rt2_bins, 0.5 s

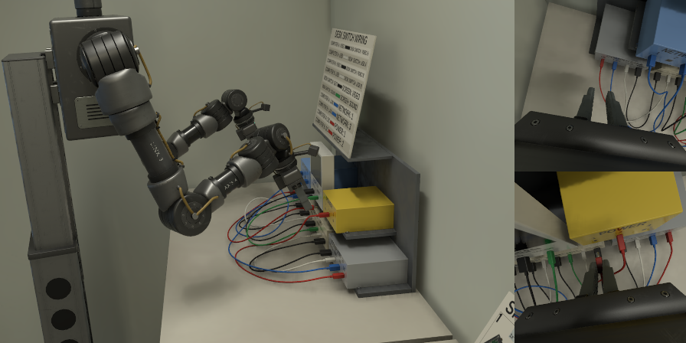R 542 -189 951, 41 -9 -91, -20 -98 0, 10. L 569 252 983, 42 -9 -91, -21 -98 0, 22. Base. Camera -5 -1502 1486, 29 91 -29, 95 -31 -5

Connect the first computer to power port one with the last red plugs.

0 136 126 125 128 128 128 255 128 128 128 128 128 128 205 128 128 128
